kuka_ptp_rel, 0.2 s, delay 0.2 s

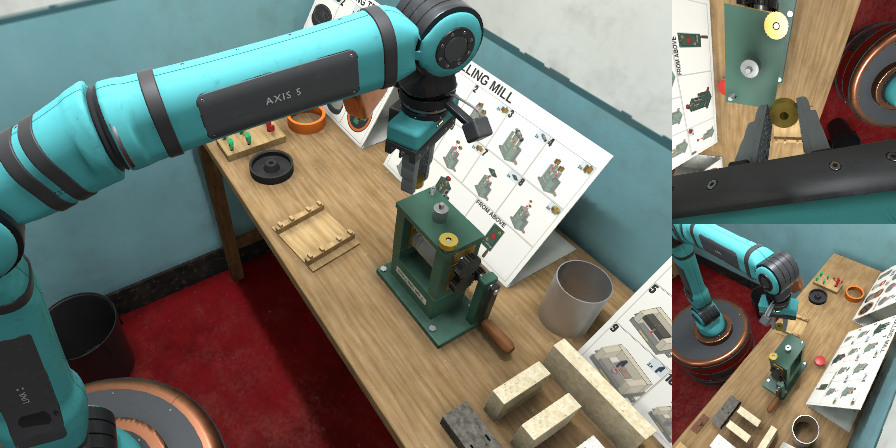R joints 18 5 80 0 95 -122, 668 -196 300, 0 -1 -100, -97 -24 0, 27. Camera 226 -553 800, 43 53 -73, 77 -64 0

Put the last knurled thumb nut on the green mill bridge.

PTP_REL {A1 -0.97, A2 1.30, A3 -0.03, A4 -0.03, A5 -1.19, A6 -9.89}
GRIP(0.4)
